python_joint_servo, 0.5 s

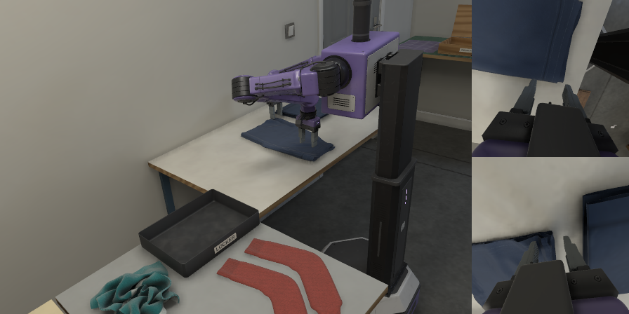R joints 70 27 88 46 -72 -83 52, 629 -266 36, 0 0 -100, -13 -99 0, 52. L joints 86 28 60 135 -96 -82 40, 251 51 91, 4 -4 -100, -99 13 -5, 54. Torso joints 840. Base. Camera -568 1488 900, 58 -67 -46, -78 -61 -10
right.servo_j([1.223, 0.467, 1.541, 0.809, -1.255, -1.448, 0.908])
right.gripper.move(0.052)
left.servo_j([1.503, 0.480, 1.048, 2.352, -1.672, -1.437, 0.698])
left.gripper.move(0.054)
torso.move(0.840)
base.move(0.000, 0.000, 0.000)

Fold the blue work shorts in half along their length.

right.servo_j([1.280, 0.736, 1.516, 1.386, -1.331, -1.500, 1.049])
right.gripper.move(0.054)
left.servo_j([1.504, 0.479, 1.050, 2.351, -1.668, -1.438, 0.697])
